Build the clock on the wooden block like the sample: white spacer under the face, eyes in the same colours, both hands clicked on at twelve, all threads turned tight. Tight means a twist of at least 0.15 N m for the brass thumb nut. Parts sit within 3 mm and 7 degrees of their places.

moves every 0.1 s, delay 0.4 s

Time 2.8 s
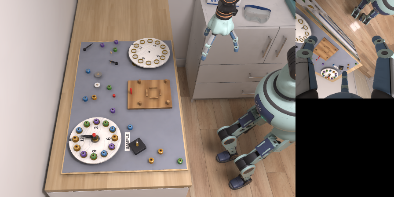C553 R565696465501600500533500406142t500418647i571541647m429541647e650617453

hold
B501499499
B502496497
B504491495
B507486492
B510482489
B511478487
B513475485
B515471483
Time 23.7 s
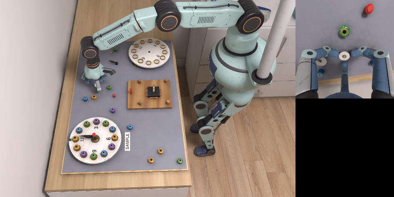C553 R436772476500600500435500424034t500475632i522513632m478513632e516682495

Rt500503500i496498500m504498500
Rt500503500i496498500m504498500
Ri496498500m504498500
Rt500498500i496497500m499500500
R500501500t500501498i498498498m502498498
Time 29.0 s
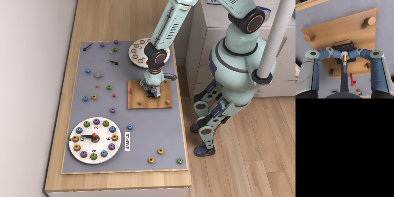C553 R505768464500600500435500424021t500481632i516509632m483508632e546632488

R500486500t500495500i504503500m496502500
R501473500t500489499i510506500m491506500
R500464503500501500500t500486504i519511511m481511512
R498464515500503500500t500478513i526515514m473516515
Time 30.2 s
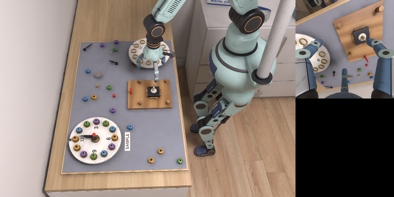C553 R504748484500600499426500432124t500430647i561535647m439535647e557620501

R495502552501508500500
R495505549501508500500
R495508544501507500500
R497511530501505500500
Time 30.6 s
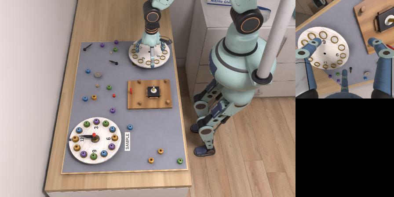C553 R502748508500600500418500443128t500428647i562536647m438536646e557618511

R499512517
R499508507500501501500
hold
hold
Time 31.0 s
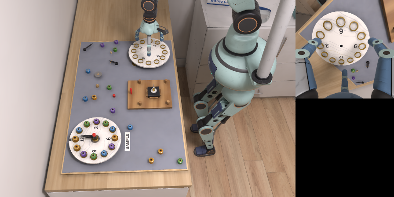C553 R500751528501600500412500452128t500428647i562536647m438536646e554620520

R500500499501500500500
hold
R500500500
hold
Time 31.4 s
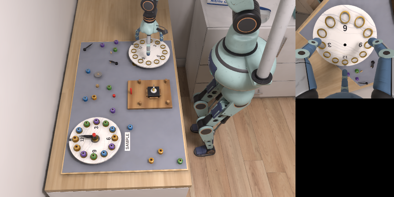C553 R499753531500600500411500454128t500428647i562536647m438536646e552622522

hold
R500505499
R500512499
R501519499
R502522498
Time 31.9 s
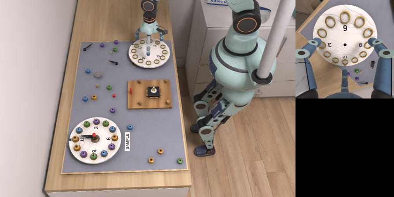C553 R499753531500600500411500454128t500428647i562536647m438536646e552622522

R501519498
R501514499
R501507500
hold
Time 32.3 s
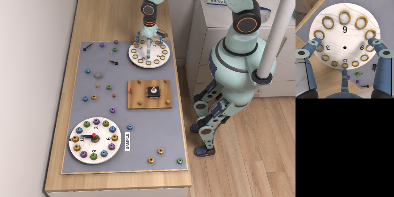C553 R500759530500600500411500454128t500428647i562536647m438536646e549624522

R500502500
hold
hold
Rt500506500i496498500m505497501
Rm505497500
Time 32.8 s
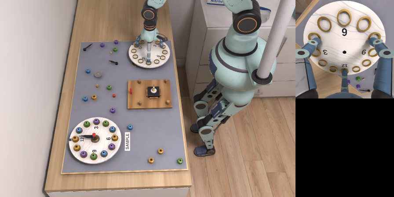C553 R500764530500600500411500454129t500427647i563536647m437536646e545627522

Ri496498500
Ri495497500m505497500
Rt500497500i495497500m501500500
Ri494497500
Ri494497501
Rt500503501m506497502
Rt500512502i484491502m517491502
Rt500520502i474486501m527485501
Rt500523501i470484500m531483500
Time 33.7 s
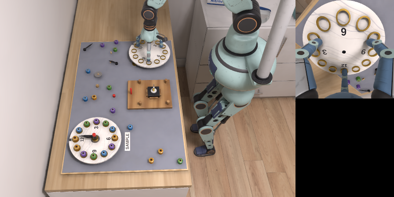C553 R500764530500600500411500454122t500430646i559533646m440534646e545627522

hold
Ri470486499
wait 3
R500501500
hold
R500500500
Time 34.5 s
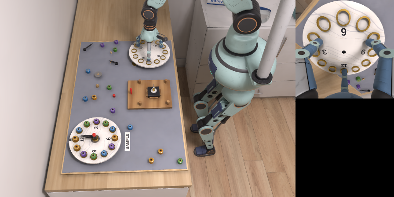C553 R500764530500600500411500454120t500431647i558532647m440534646e545627522

R500498500
R500495500
R500490500
R500485500
R500478500
R501473498
R501470490500497500500
R502471479500494500500
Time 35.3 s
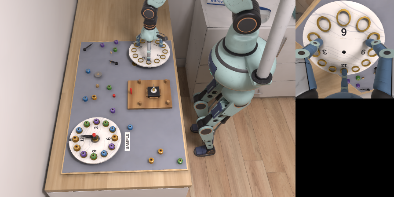C553 R500762530500600500411500454120t500432647i558532647m440533646e546626522

R503478464500490500500
R504487453500487500500i470486499m533484499
R504494448499486500500
R504497447499486500500
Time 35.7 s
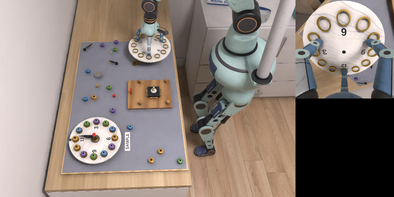C553 R500751528500600500412500452120t500432647i558532647m440533646e554621520

R504499447499486500500
R504500447499486500500
R504500446500486500500
R504500446500486500500
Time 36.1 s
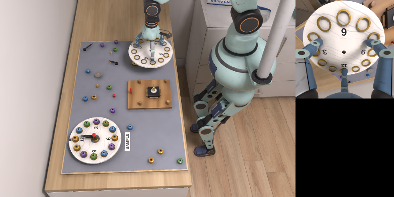C553 R502745509500600500422500438120t500432647i558533647m440533646e559617513

R504501449499486500500
R504503454499487500500
R503504465499491501500
R502506478499494500500
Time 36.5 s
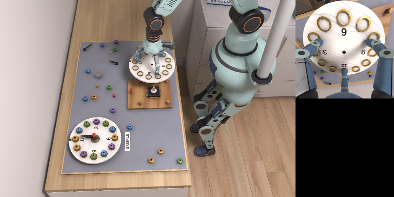C553 R503745486499600501437500423120t500432647i558533647m440534646e559618504

R501503490499497500500
Ri469487499
hold
hold
